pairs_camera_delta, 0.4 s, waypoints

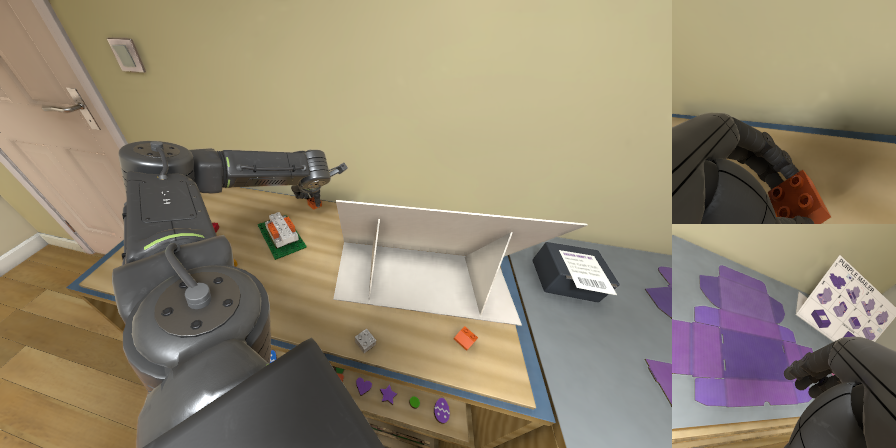R 569 247 75, 0 74 67, 82 -39 42, 81, tips 13 -10 103, 18 89 104, 3 90 105, -11 90 102, -24 88 86. L -66 -70 790, 17 64 75, 57 56 -60, 26, tips 13 -20 104, 20 -59 105, 5 -59 105, -8 -34 51, -17 -33 46. Base. Head 55 42. Camera 571, 0 -74 -67

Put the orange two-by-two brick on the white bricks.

R: position x=+0 y=+0 z=+0 rotation rx=+0.0 ry=+0.0 rz=+0.0 | L: position x=-56 y=+51 z=-92 rotation rx=-0.2 ry=+3.6 rz=+3.3 grip=-15 thumb thumb_x=+3 thumb_y=-29 thumb_z=-11 index index_x=-2 index_y=+16 index_z=-5 middle middle_x=+0 middle_y=+15 middle_z=-5 ring ring_x=+0 ring_y=+0 ring_z=-2 little little_x=+0 little_y=+0 little_z=-2 | base forward=+0 left=+0 turn_left=+0.0
